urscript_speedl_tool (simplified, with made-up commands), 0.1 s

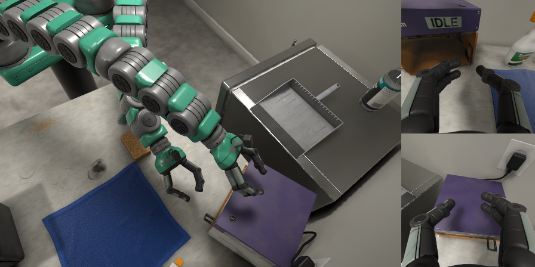R 193 563 204, 74 49 -45, -43 -17 -89, 47, tips 0 -33 146, 12 32 147, -12 32 147. L 36 700 210, 60 38 -70, -76 0 -65, 28, tips 0 23 146, 12 -21 146, -12 -21 146. Camera 804, 8 86 50, 100 -9 0

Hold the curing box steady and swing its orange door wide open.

right: speedl(in_tool([0.001, -0.023, 0.031, 0.00, 0.00, 0.00]), a=5)
right: rq_move(159)
right: set_thumb([0.000, 0.000, 0.000])
right: set_index([0.000, 0.000, 0.000])
right: set_middle([0.000, 0.000, 0.000])
left: speedl(in_tool([0.004, 0.005, 0.035, 0.00, 0.00, 0.00]), a=5)
left: rq_move(198)
left: set_thumb([0.000, 0.000, 0.000])
left: set_index([0.000, 0.000, 0.000])
left: set_middle([0.000, 0.000, 0.000])
